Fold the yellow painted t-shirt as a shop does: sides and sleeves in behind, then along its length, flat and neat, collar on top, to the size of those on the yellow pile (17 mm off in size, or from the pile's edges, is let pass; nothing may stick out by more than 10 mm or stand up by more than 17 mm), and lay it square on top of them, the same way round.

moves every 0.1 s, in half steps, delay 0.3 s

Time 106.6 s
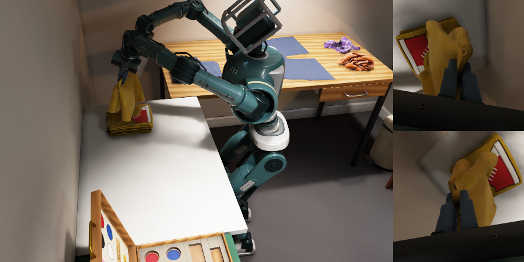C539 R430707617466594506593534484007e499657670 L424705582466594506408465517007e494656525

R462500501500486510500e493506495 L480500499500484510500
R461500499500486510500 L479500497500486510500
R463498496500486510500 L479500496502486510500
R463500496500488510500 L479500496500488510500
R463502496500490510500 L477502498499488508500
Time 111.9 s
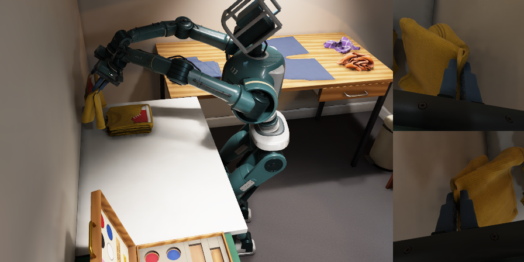C539 R388718612435575486573566516007e488676659 L396716577435575486427433484007e488666537

R515510504 L514510502
R521508506 L523510504
R525506506 L527508505e503494483
R525506506 L525506506e501498482
R525508506 L525506504
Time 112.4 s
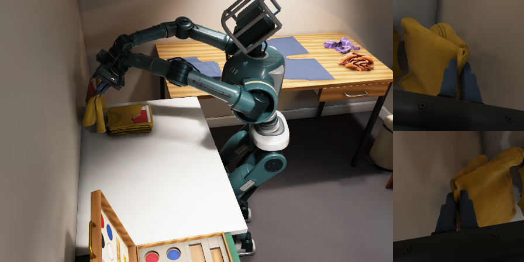C539 R391722612435574486573567516007e489676663 L398720577435574486428433484007e488666535

R525506506 L523506506
R525508506 L523506504
R523506504e509486515 L525508504500500498500
R523506504502498498500 L525506504
R523506504 L523506504
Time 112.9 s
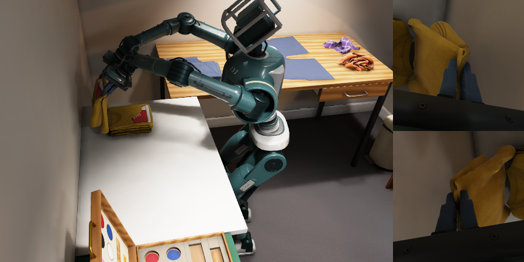C539 R398724614435574486573567516007e491674670 L405721579434574486428433484007e489665532

R523508506500500498500 L521506504
R521508504 L521508504502500498500
R521508504 L521510504
R519510505 L519510505
R517510505502500498500 L519510503
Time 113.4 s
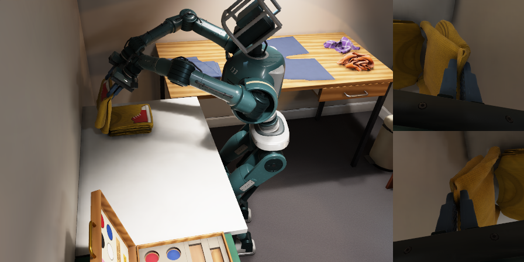C539 R404726615436575486574566516007e493672674 L411723580435575486427434484007e490663530

R519510503 L519510503e505490503
R519512503 L517510503
R517512505 L517510505
R515512504 L515512504500500498500
R514512502 L514512502
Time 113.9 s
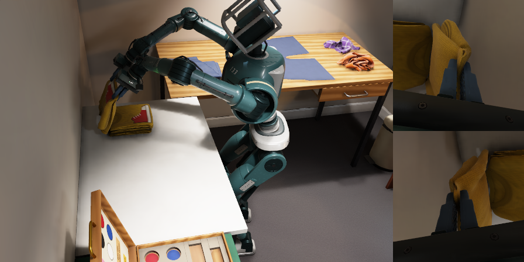C539 R409728616437576486574565516007e495671677 L416726581436575487426434484007e491661530

R513510502 L513512502
R511510504500500498500e505496505 L513510502
R511510502 L511510502
R511508502 L511508502
R509508503 L509508503
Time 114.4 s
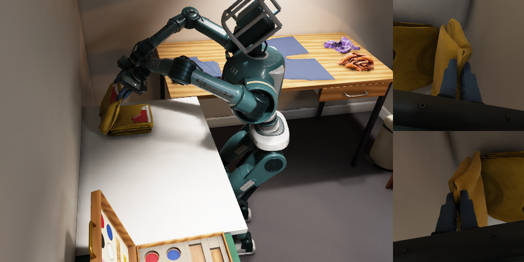C539 R412731617437576486575565516007e496671679 L420729582437576487426435484007e491661529

R507508503 L509508503
R506506501 L506508501
R504504501 L504506499
L502502500
hold
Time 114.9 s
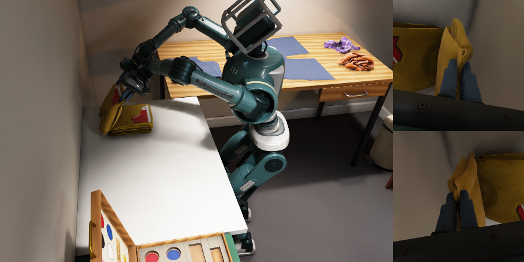C539 R415734618437577486575564516007e496671680 L422731582437576486426435484007e491662530

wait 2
R504504499 L502502502500498500500
R506506501500498500500 L504504501500498498500
R508508501 L509506503
R509508503 L509508503
R509510503 L511510502
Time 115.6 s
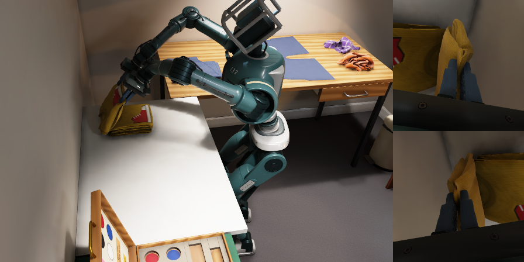C539 R416734618437577486575564517007e497672681 L423732583437577486425436483007e490662530

R511512502 L511510502
R513512502 L511512502
R513512502500500502500 L513514502
R513514504 L515514504500500502500
R515516504 L515514504
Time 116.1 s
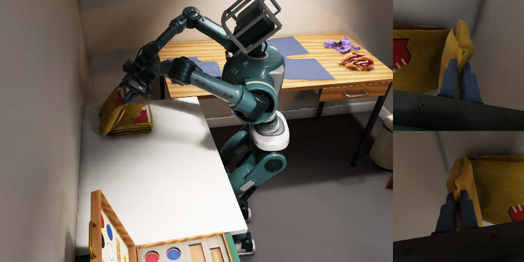C539 R418737618437577486575564517007e497672683 L426735583437577486425436483007e490662530

R517516503 L515516504
R517518503 L517516503e501496508
R517518503 L519516505
R517518505e503500506 L519516505
R519518505 L517518503500500502500
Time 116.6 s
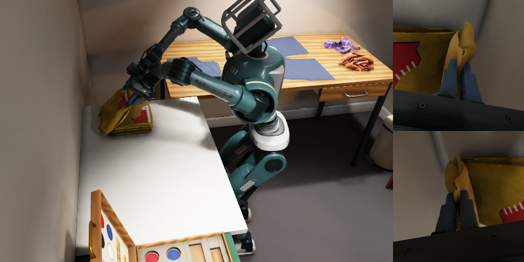C539 R423742619437576486574565517007e498674685 L430739584437576486425435484007e490663531

R517516503500500502500 L519518503
R519518505 L519518503
R519518505 L519518505
R519520505 L519520505
R519520505500500502500 L519520505500500502500
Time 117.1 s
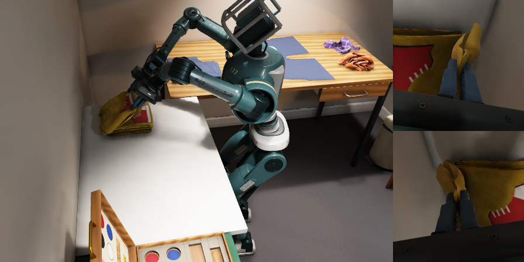C539 R427746620436576486574566517007e499675687 L435744585436576486426435483007e490663533

R519520505 L519518505
R519520503 L519518505
R519518503 L519518503498498502500
R519518505498500502500 L519518503
R517518505 L519516505
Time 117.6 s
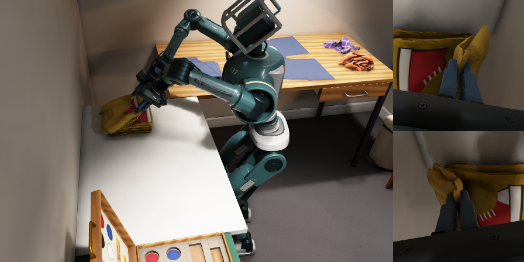C539 R432751622435575486573566517007e500678690 L440749587436575486426434484007e489665535

R517516505 L519516505
R517514503 L517514503
R519514503 L517512503
R517512503 L517512503e502498510
R515512504e503500504 L517512503
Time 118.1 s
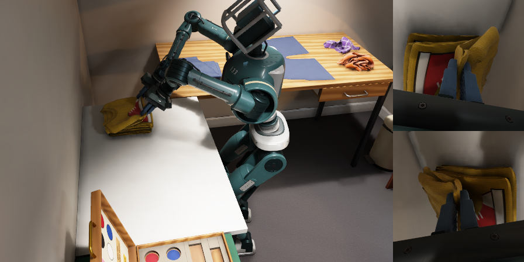C539 R437756623435574485572567516007e501682692 L445753588435575485427434483007e488667537

R513510504 L515508504
R513508502 L513508502
R513508504 L511508502
R511506504 L511506502
R509506503 L509504503
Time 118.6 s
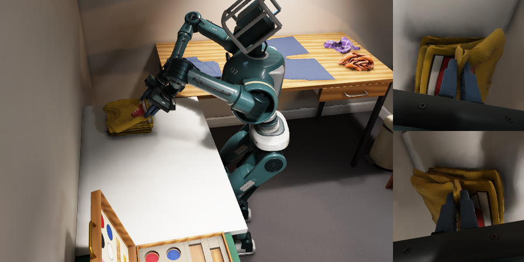C539 R441759623434574485572567516007e501683694 L449756588435575485427434483007e488667540

R506504501 L507504503
L504504501
hold
hold
R500500500
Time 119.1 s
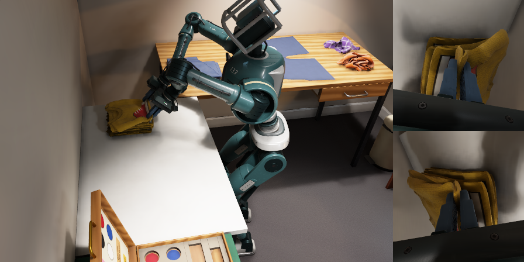C539 R443760624434574485572567516007e502684695 L451757589435575485427434483007e488668541

hold
R500500502 L500498502500502502500
R501502504500500500509 L501498504500502502509
R501500504 L501500504500502502500
R501500504500500498515 L498500502500500500517
R505498503502500498500 L502498502502500498500
R507496503501500496506 L507496503501500496506
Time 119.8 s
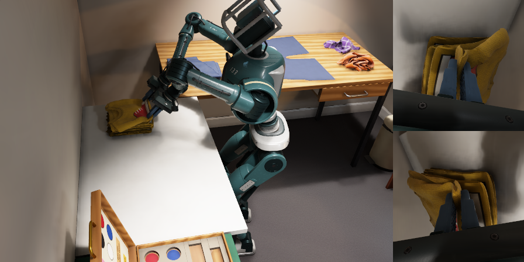C539 R443760625435574485572567516016e502684695 L451757589434574486428433484016e488668541

R511496502501500496500 L511496502
R513494504501500496504 L514496502501500496504
R517494503501500494500 L517494503501500494500
R519492505501500492500 L519492505503500491500
R521490506503500491500 L521488506503500491500
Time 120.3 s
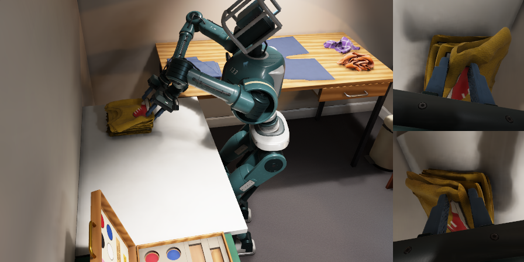C539 R445759625437577486575564517034e503682696 L453757590437576487426435484034e488668540

R521486504503500491500 L521484504502500489500
R521480503502500489500 L519480505502500487500
R517472505504500487503 L517476505502500487503
R513464504504500485500 L515466504504500487500
R507460503504500485493 L508458499504500485494e510476476
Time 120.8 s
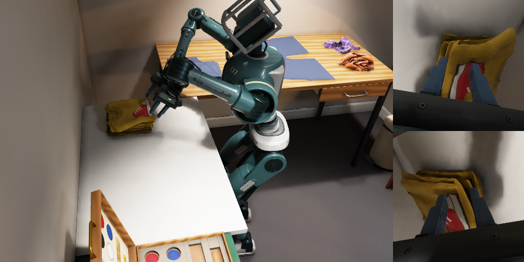C539 R451756627444582487580558518034e505678697 L458753591444582488420442483034e489665537

R496454503502500487500 L499454492502500487500
R487452504503500491489 L491452483502500489485
R475452510503500491500 L481454473502498489500
R464456512503500491492e505478491 L472458466501498492477
R452464516501500494500e498486488 L463466464501500494500
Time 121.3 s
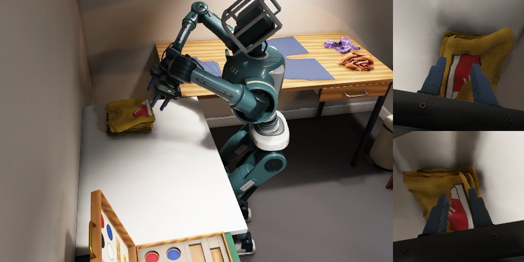C539 R451744628454588490586547519022e508669697 L460742590453588491414452481037e492659530

R444470518501500496486 L459472460501500494482
R442478518 L456478457
R442486516 L456486457
R448492515 L459494460
R452496514 L462498466
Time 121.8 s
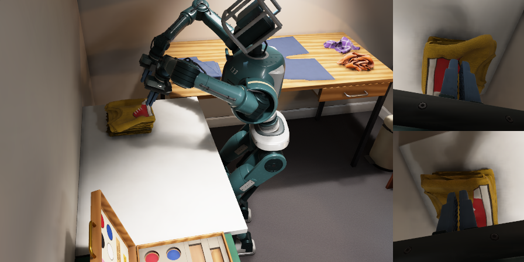C539 R439735632459591491588542520000e507667694 L450733580459591492411458480000e494659518

R461500511 L469500475e502502487
R473500507 L477500482
R486500502 L488498490
hold
hold
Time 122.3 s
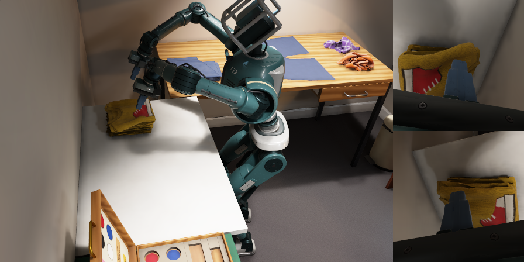C539 R427734635459591491588542520000e504670691 L441732572458591491412458481000e494660512

hold
hold
hold
L500500502
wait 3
B503502500
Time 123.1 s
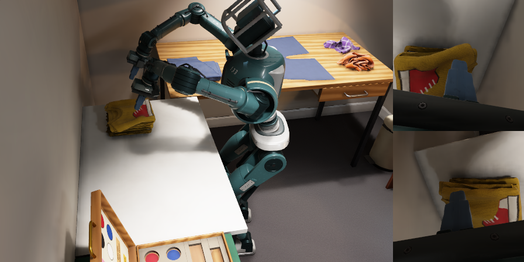C539 R427734635459591491588542520000e503670691 L440732572458590491412457481000e494660512

B513506500
B521510500
B522511500
R498502500
hold
hold
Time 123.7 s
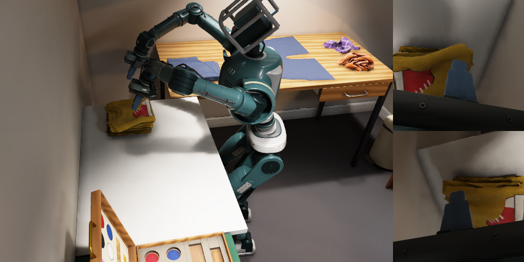C539 R421734632459591491588542520000e496670687 L434732569458590491412457480000e487660509

hold
hold
hold
hold
hold
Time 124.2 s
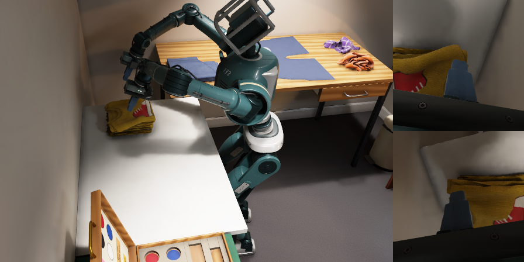C539 R419734631459591491588542520000e496670687 L433732568458591491412457480000e487660509

hold
R500504500 L500504500
R500518500e500518500 L500518500e500518500
R500534500e500536500 L500534500e500536500
R500542500e500544500 L500542500e502544500
R500534500e500536500 L500534500e502536500
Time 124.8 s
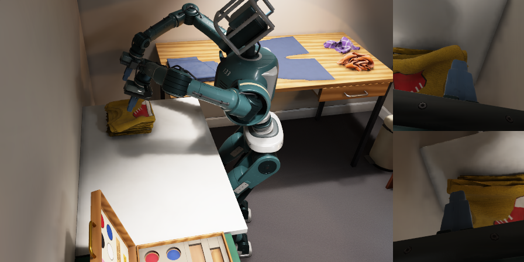C539 R419735631459591491588543520000e496671687 L433732568458590491412457480000e486662509

R500520500e500520500 L500518500e500520500
hold
R500500500
hold
L500502500
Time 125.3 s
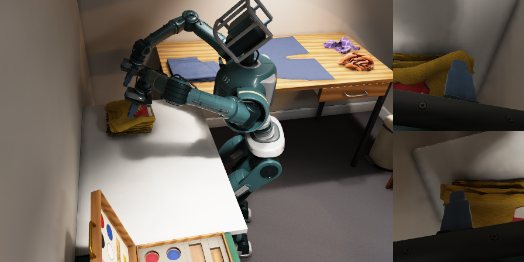C539 R419743631459591491588542520000e496679687 L433740568458590491412457480000e487669509

R500500500500500500540 L500502500500500500540
R500502498500500498540 L498502502500500498540
R497504494501500496540 L495504505501500496540
R492506489503500493535 L491506508503500493534
R491506485503500491500 L487506508503500491500
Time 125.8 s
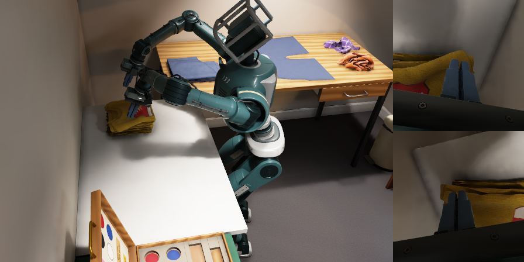C539 R419743631460591491589542520015e496679687 L433741568459591491411458480017e486669509

R491508485502500489500 L486508511502500489500
R489508486502500489500 L484508513502500487500
R489510482502500487500 L482510515502500487500
R488510480502500486500 L482510515502500487500
R488510480504500485500 L482510515504500487500
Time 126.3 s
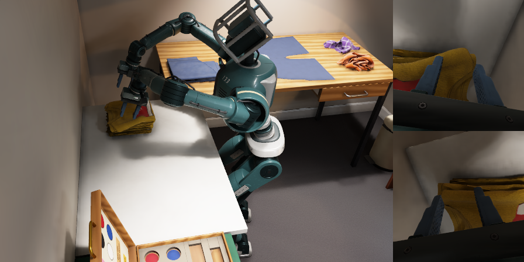C539 R417745628467594493592534521046e491680681 L429742571467594493408466480046e484673512

R488510478504500485500 L481510518504500485500
R488510478504500487500 L480512516504500485500
R488512480504500487500 L481510518504500485500
R486510480504502485500 L480510516504500485500
R486510480504502485500 L480510516502500487500
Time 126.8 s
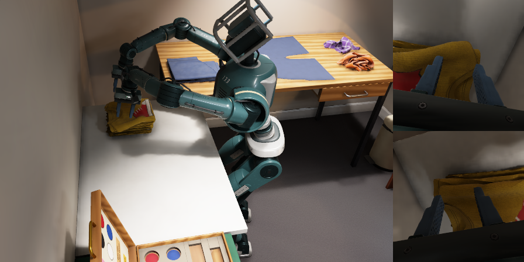C539 R414747622480598495595521522046e485683670 L424745575479598496405479479046e480679519

R488510480504500487500 L480510516502500487500
R491510481504500487500 L482508515502500487500
R491508483502500489500 L484508513502500489500
R491506485502500489500 L486506513502500489500
R492506487503500491500 L488506512503500491500
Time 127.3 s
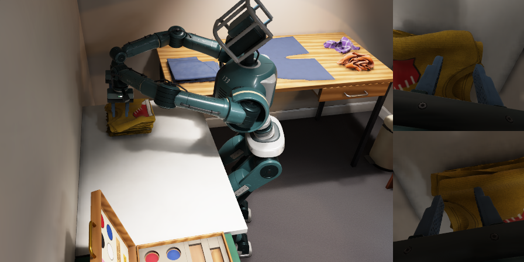C539 R411750617493600498597508521046e479689655 L419747579492600498403492479046e477687529

R494506489503500493500 L491506508503500493500
R497504494501500496500 L492502503501500496500
L496500503
hold
hold
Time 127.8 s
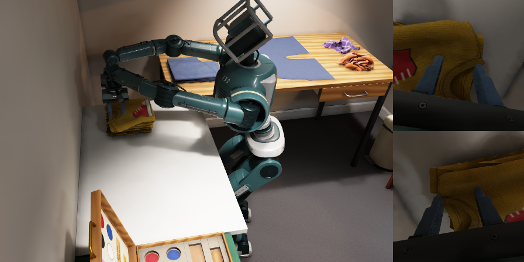C539 R409751613500600500598500522046e478693644 L416749581500600500402500479046e476692537

R500500498
R500504498 L500506498
R500510498 L502512498
R500516498 L501518496
R502520498 L501520494
R502522498 L501522492
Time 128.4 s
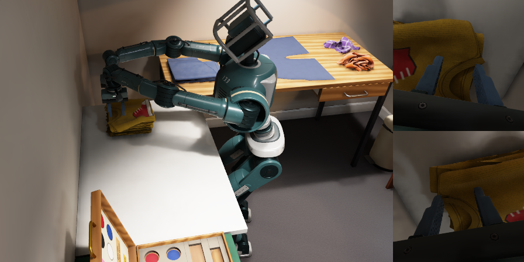C539 R409752613500600500598500522046e478694644 L416750581500600500402500479046e476692537

R500522498 L501522492
R500520498 L501522494e499504494
R499520496 L501522496e499504496
R500518498 L501518496e499504496
R500514498 L501514496
